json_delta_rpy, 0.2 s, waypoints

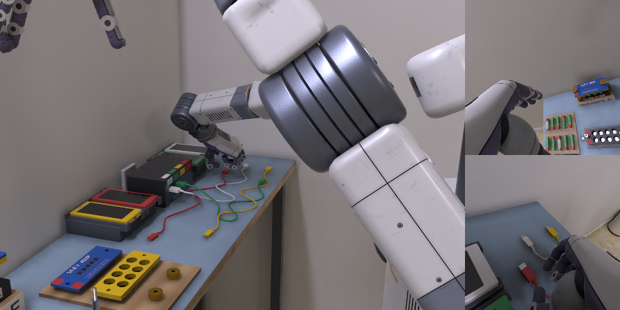R 335 -833 821, 6 -32 -95, -98 -18 0, 14, tips 17 26 106, 17 67 108, 6 44 74, -10 40 66, -21 39 59. L 529 -50 1260, 0 0 -100, -100 0 0, 96, tips 15 12 123, 21 -106 124, 4 -106 125, -13 -107 122, -28 -104 102. Base. Camera 364 593 1337, -3 -95 -32, -100 4 0

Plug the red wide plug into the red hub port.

{"right": {"position": {"x": -1.3, "y": -1.0, "z": -8.0}, "rotation": {"roll": 0.0, "pitch": 0.5, "yaw": -1.0}, "thumb": {"thumb_x": -0.6, "thumb_y": -0.7, "thumb_z": 0.0}, "index": {"index_x": -0.4, "index_y": -0.6, "index_z": -0.1}, "middle": {"middle_x": 0.0, "middle_y": 0.1, "middle_z": 0.7}, "ring": {"ring_x": 0.0, "ring_y": -0.4, "ring_z": -0.5}, "little": {"little_x": 0.2, "little_y": 0.0, "little_z": 0.0}}, "left": {"position": {"x": 0.3, "y": -0.3, "z": -0.2}}, "base": {"forward": 0.1, "left": 0.0, "turn_left": 0.0}}
